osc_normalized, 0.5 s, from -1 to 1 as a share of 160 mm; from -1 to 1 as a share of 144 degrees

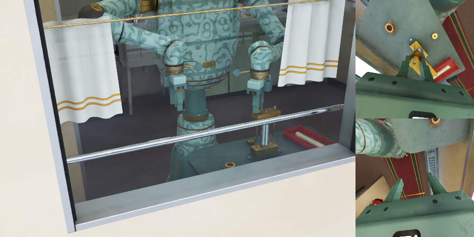R 288 -217 243, 0 1 -100, 100 -6 0, 64. L 396 67 207, -1 -1 -100, -54 84 0, 26. Base. Camera 1544 -743 778, -84 36 -40, 40 91 -4

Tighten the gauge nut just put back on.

[0.000, 0.000, 0.000, 0.000, 0.000, 0.000, -0.16, 0.000, 0.000, 0.000, 0.000, 0.000, 0.021, 0.25, 0.000, 0.000, 0.000]
